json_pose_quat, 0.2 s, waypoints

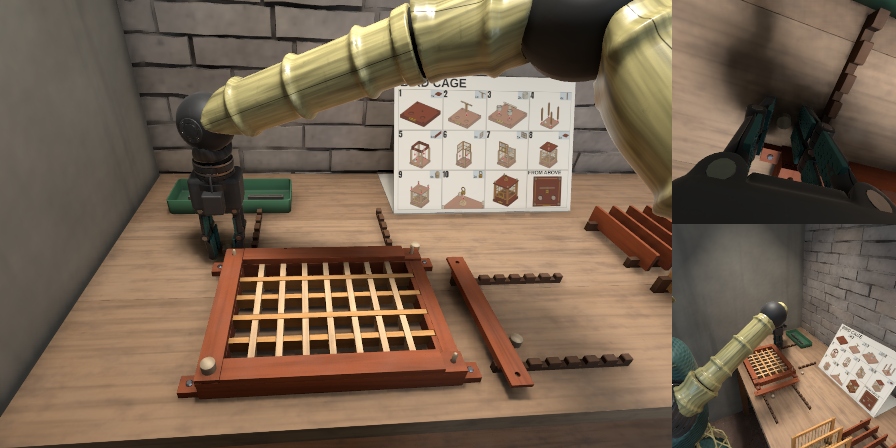R 767 219 20, 0 0 -100, -13 -99 0, 32. Camera 190 154 450, 80 -20 -57, -21 -98 4
{"arm": {"position": [0.767, 0.219, 0.020], "rotation": [0.001, 0.998, -0.066, 0.000], "gripper": 0.032}}

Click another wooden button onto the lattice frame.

{"arm": {"position": [0.766, 0.219, 0.020], "rotation": [0.002, 0.998, -0.066, -0.001], "gripper": 0.000}}
